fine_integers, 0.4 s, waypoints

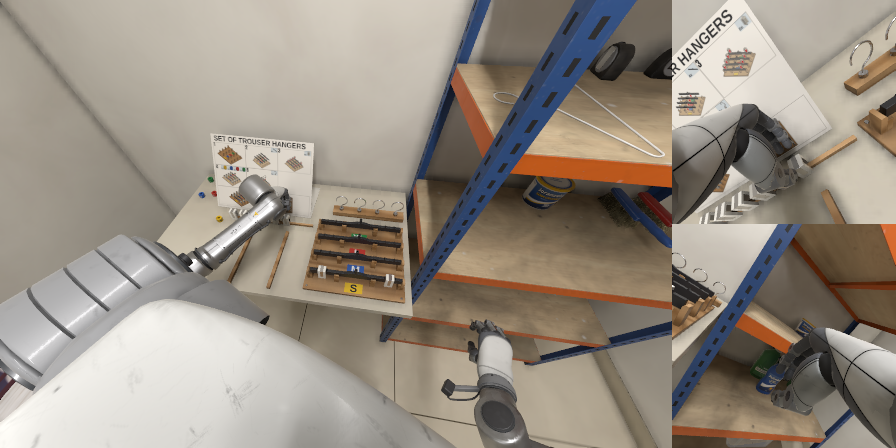R 447 -186 922, 49 5 -87, 87 7 49, 26, tips 15 30 134, 25 71 135, 6 72 136, -11 72 131. L 512 543 926, -1 0 -100, -91 -42 1, 32, tips 15 -26 134, 26 -74 135, 7 -75 136, -11 -43 71. Base. Head 33 51. Camera 118 42 1594, 53 34 -78, 55 -84 0
44708,-18621,92207,18596,20205,5377,2557,1512,2962,13415,2508,7120,13527,646,7159,13550,-1113,7212,13122,51192,54268,92638,26427,-16917,-79,3215,1454,-2623,13432,2558,-7446,13546,706,-7470,13567,-1079,-4341,7131,0,0,0,5769,8881

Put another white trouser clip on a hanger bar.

44706,-18626,92207,18597,20205,5384,2568,1533,3008,13418,2507,7124,13526,644,7156,13554,-1112,7215,13119,51329,54063,89442,26455,-16940,95,3226,1406,-2640,13428,2550,-7392,13544,704,-7428,13556,-1080,-4326,7065,3,-2,-1,5770,8877
